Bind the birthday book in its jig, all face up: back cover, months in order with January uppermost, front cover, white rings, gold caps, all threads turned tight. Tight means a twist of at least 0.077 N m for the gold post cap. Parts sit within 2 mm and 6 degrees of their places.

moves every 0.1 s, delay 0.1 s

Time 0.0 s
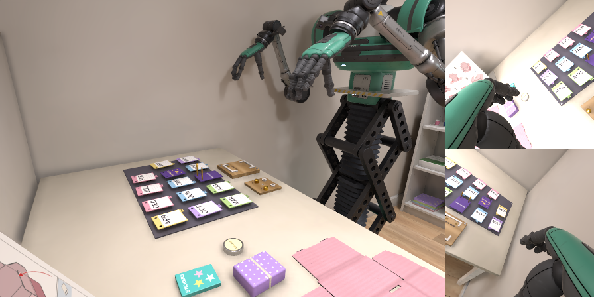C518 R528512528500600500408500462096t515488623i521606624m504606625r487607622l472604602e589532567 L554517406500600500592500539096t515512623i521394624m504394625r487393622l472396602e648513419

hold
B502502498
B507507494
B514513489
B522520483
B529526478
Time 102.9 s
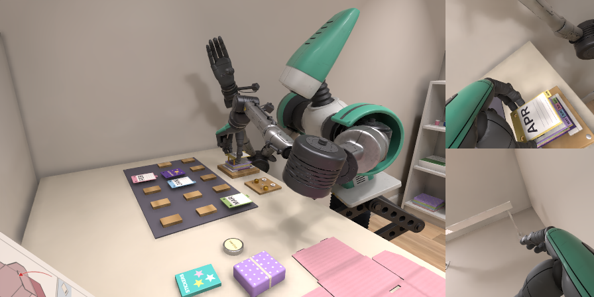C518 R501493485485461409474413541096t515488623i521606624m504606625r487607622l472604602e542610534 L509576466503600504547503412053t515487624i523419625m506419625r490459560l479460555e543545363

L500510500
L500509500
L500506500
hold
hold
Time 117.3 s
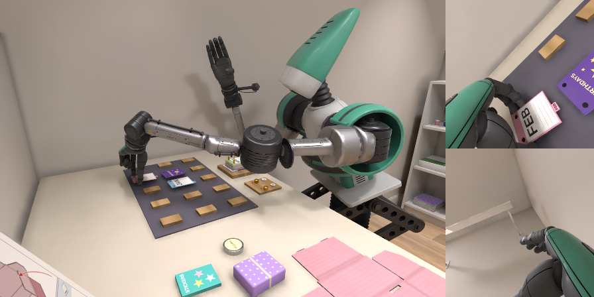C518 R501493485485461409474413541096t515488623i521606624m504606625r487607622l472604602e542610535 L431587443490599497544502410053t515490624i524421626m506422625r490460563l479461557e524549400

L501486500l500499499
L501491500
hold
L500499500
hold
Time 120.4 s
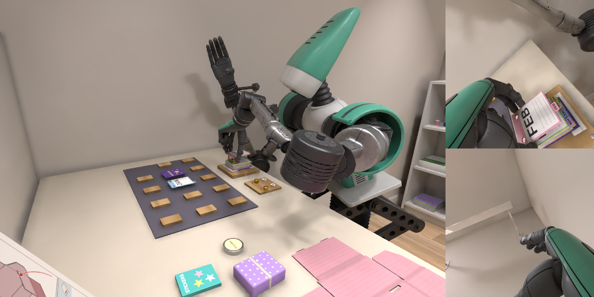C518 R501493485485461409474413541096t515488623i521606624m504606625r487607622l472604602e542610535 L509574466491600499546503411053t515490624i523422625m506422625r490458561l479460555e542543364

L501508500499500501500
L501511500
L500510500
L500507500
hold
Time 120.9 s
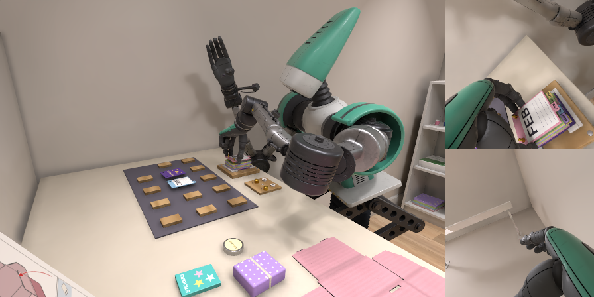C518 R501493485485461409474413541096t515488623i521606624m504606625r487607622l472604602e542610535 L509579466488599497546503411053t515490624i523422625m506422625r490458561l479460555e542545364

hold
hold
Lt500497500i500501500m500501500
Lt501500500i500500501m500501500
Lt500501500i500499500m500499500
Lt500502500i500498500m500498500
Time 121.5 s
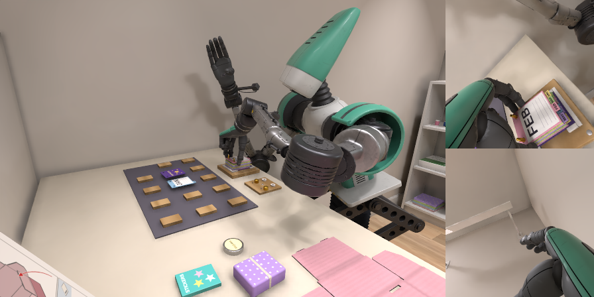C518 R501493485485461409474413541096t515488623i521606624m504606625r487607622l472604602e542610535 L509579466488599497546503411054t516491624i523421626m506422625r490458561l479460555e542545364

Lt500502500i500498499m500497500
Lt500503500i500497500m500497500
Lt500507500i500491500m500490500r500500502l500500502
Lt500504500r500502503l500501503
Lm500494500r500502503
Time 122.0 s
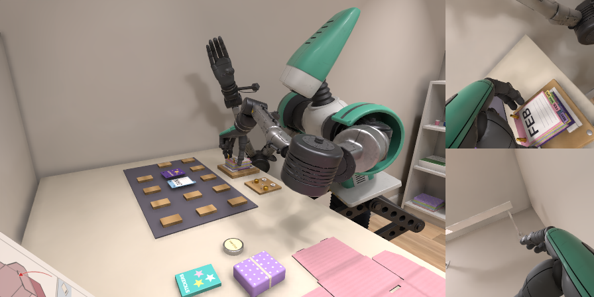C518 R501493485485461409474413541096t515488623i521606624m504606625r487607622l472604602e542610535 L509579466488599497546503411068t516496625i523414625m507413625r490459562l478460556e542545364

Lr500500502l501501502
L500495500r500500502
L500488500
L497482498
L491480493e502490499
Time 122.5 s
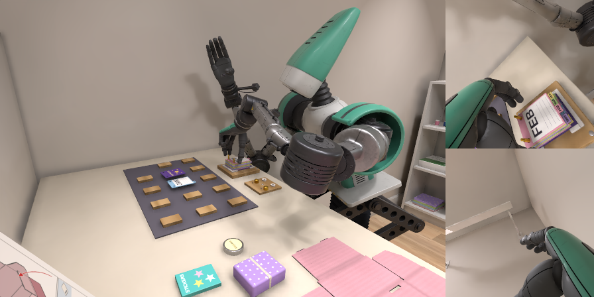C518 R501493485485461409474413541096t515488623i521606624m504606625r487607622l472604602e542610535 L509576466488599497546503411071t515497624i523411625m507410625r490460565l479461559e542544364

L481485486500500499500e505494495
L469495479501499498500
L461502474502499497500
L458505471502499497500
L457505470501499498500
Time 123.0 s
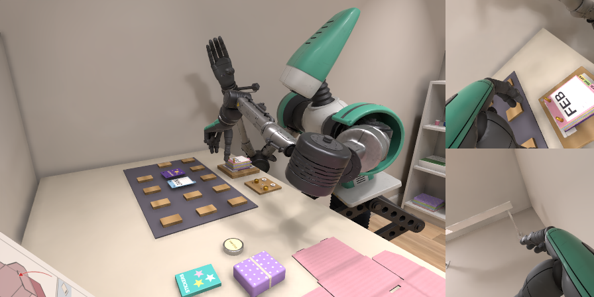C518 R501493485485461409474413541096t515488623i521606624m504606625r487607622l472604602e542610535 L495572457492600499547503412071t516497624i523411625m507410625r490460565l479461559e544544362

L457505471501500498500
L457505471501500498500e497504503
L457505471501499498500e495502505
L459506471501499498500e493503507
L462509473501499498500e491506509
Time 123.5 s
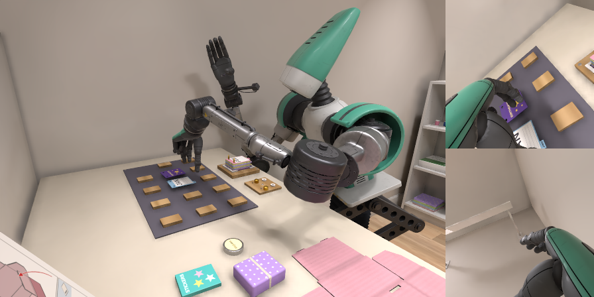C518 R501493485485461409474413541096t515488623i521606624m504606625r487607622l472604602e542610535 L473575441496600501548502412071t516497624i523411625m507410625r490460565l479461559e543548362

L470512480501499498500e493506508
L483515489
L494512496
L500507499
L501501500
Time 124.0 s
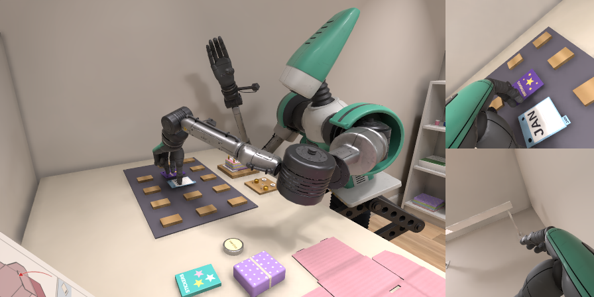C518 R501493485485461409474413541096t515488623i521606624m504606625r487607622l472604602e542610535 L463582434499600502548502413071t516497624i523411625m507410625r490460565l479461559e541551365

hold
hold
L500504500t500499500i500501500
L500510500t500495500i500503500m500502499r500499499
L500513500499500500500t499498500m500502500r500500501
L500512500t499498500
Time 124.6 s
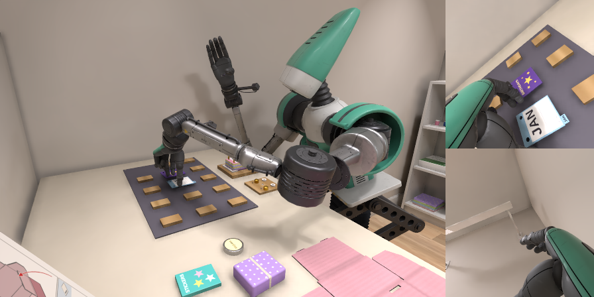C518 R501493485485461409474413541096t515488623i521606624m504606625r487607622l472604602e542610535 L463584434499600502548502413069t516495624i523412625m507411625r490460565l479461559e541552365

L501507500t500496500i500503500m500503500r500500499l500500499
Lt500499500i500501500m500501500r499500500l500500501
Lt500496500i500502500m500502500r500499499l500500499
Lt500501500i500499500m500501500r500500501l500500501
Lt500498500i500503500m500503500
Lt500496500i500505500m500505500
